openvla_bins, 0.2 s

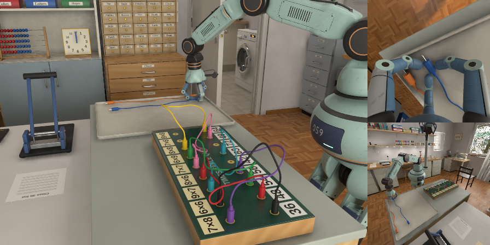R 62 -105 1438, 9 91 40, -62 37 -69, 27, tips 0 -21 133, 19 10 133, -18 11 132. Base. Camera 436, 0 -93 -37

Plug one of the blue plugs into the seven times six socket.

128 128 128 128 128 128 30 128 130 128 126 127 128 130 127 128 128 128 128
